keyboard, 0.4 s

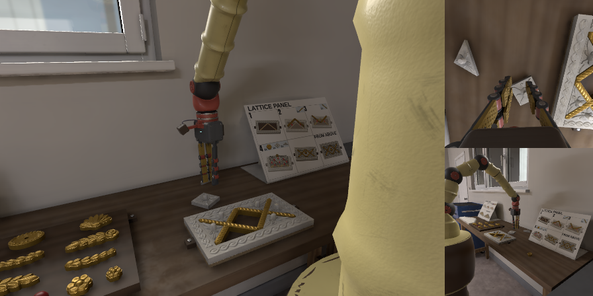R -49 290 700, 0 100 0, 55 0 -84, 28. Base. Camera 1160, -1 27 96, 100 5 0

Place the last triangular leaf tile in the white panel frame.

> a16 f4 w85 q6
